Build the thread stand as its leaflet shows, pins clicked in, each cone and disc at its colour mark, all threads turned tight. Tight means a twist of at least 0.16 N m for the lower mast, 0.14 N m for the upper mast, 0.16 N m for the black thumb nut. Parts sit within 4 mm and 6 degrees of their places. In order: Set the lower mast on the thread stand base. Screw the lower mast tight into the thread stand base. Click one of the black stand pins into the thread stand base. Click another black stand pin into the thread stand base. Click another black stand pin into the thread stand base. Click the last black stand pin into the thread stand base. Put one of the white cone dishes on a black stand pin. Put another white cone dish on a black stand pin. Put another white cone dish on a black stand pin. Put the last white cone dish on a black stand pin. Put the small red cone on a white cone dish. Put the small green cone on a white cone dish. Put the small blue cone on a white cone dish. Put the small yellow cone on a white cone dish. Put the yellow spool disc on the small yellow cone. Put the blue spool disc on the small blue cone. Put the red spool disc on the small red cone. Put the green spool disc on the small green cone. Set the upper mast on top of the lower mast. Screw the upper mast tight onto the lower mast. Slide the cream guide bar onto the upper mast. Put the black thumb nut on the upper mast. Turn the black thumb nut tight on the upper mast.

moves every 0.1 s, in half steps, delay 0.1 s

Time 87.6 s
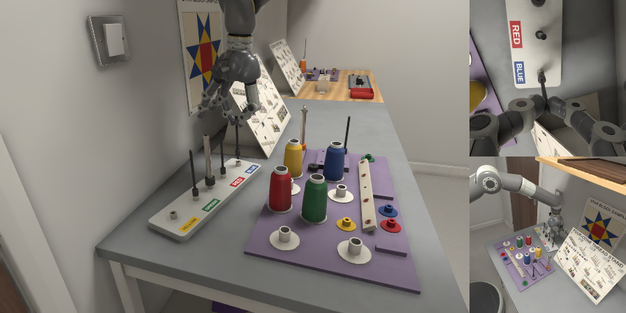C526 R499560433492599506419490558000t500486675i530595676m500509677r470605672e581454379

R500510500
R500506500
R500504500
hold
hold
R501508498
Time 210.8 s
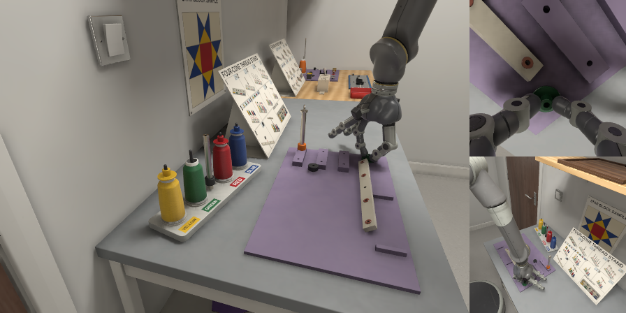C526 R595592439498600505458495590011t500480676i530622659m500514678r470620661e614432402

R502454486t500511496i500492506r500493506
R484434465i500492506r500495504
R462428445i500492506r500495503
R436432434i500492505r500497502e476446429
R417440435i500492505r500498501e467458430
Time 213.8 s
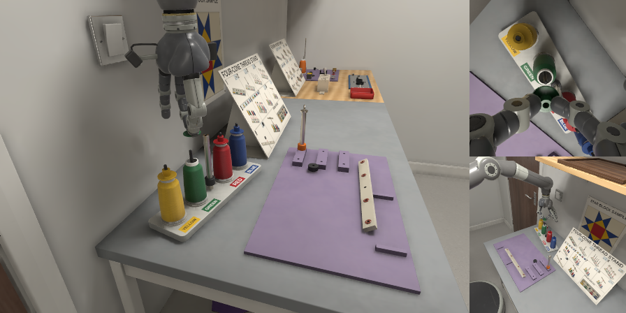C526 R475549393498600505458495591009t500480675i530595676m500513677r470603674e565448356

R492532499
R496524498
R498518499
R499514502
R499512502
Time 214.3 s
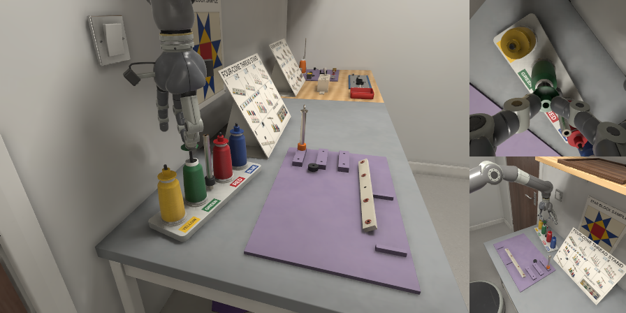C526 R473556392498600505459495591009t500480675i530595676m500513677r470603674e562454357

R500510500
R503508499
R502504501
hold
R500500500
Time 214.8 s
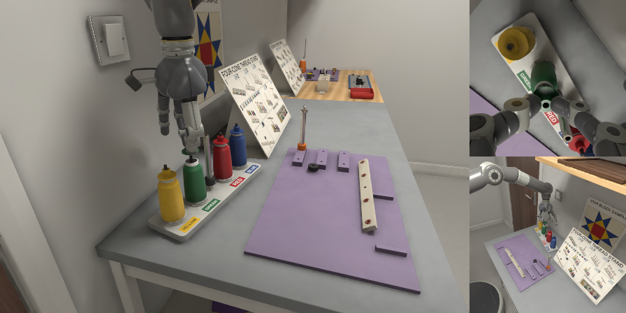C526 R473558393498600505458495591009t500480675i530595676m500513677r470603674e562455357

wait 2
R500508500
R500516500
R500520500
R500518500
R500516500
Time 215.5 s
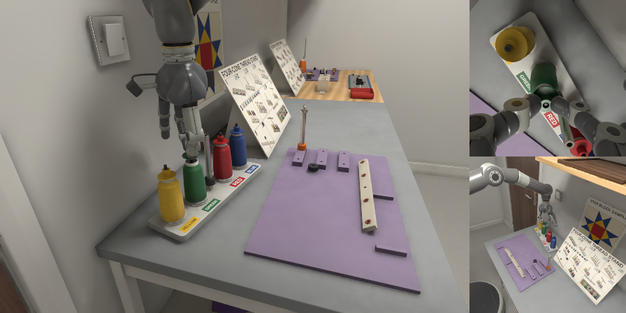C526 R473561393498600505458495591009t500480675i530595676m500513677r470603674e561457357

R500512500
R500506500
hold
hold
Rt500506498m500492497r500503498
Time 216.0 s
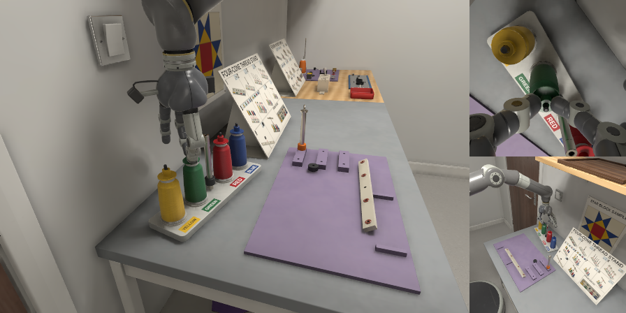C526 R473563393498600505458495591009t500480675i530595676m500513677r470603674e561458357

Rt500499500m500499500r500501500
Rt500498500m500501500
R500496500t500497500m500503500
R502480501500498500500t500496500m500504500
R505460504500494500500t500492500i500508496m500510500r500506496
R523448518500482500500t500485500i500517491m500518500r500514491
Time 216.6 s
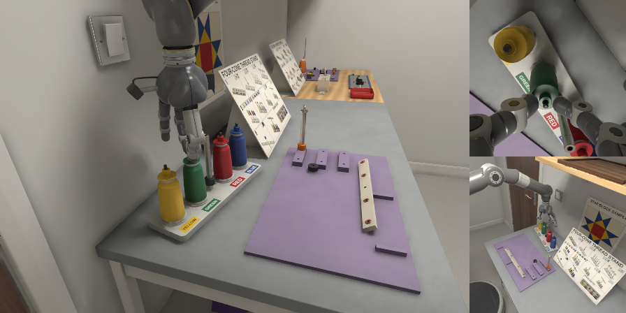C526 R473561393498600505457495590017t500476676i530595676m500517678r470603673e561457357

R542448535500470500500i500517491m500517500
R560458549500462500500t500491500i500516490r500512491
R566470554500456500500i500514489r500510491
R570478555500454500500i500511491r500508493
R568484555500452500500r500506495
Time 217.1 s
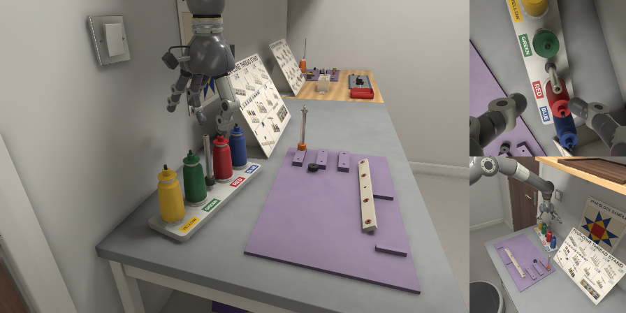C526 R487549404495600505430493571049t500463676i530619662m500535678r470620661e571440363

R566488554500450500500i500504497
R566492554500448500500
R566494554500448500500i500501499
R567496552500448500500
R567496552500448500500
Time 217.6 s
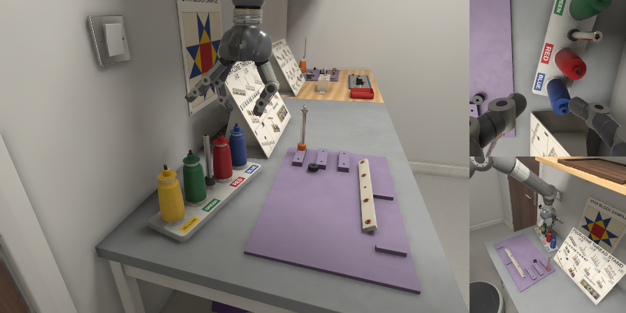C526 R506547419493600502405492529049t500463676i530624658m500535678r470625657e585430375

R564496553500448500500i500503497
R564498553500448500500
R566500554498448499500
R566500554498448499500
R568502555500450500500
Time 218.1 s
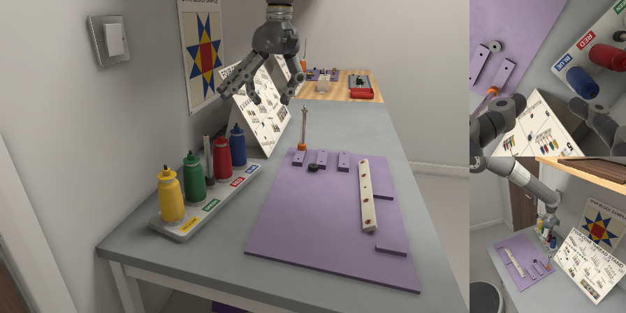C526 R524546434492600498403492478049t500463676i530622659m500535678r470625657e599426387

R569504557500452500500
R569504557499454502500e553510544
R569506557499458502500
R566508554498464499500
R548510540498474499500
